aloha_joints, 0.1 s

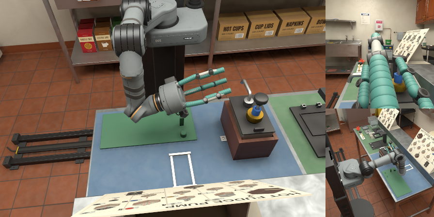R joints 41 -38 71 102 34 142 87, 524 155 1043, 0 94 33, 70 -24 67, 60. Torso joints 735. Base. Camera 1081 -63 1571, -66 3 -75, 8 100 -3
[0.722, -0.664, 1.246, 1.777, 0.595, 2.473, 1.513, 0.47, 0.735, 0.000, 0.000, 0.000]

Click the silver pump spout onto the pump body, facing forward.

done
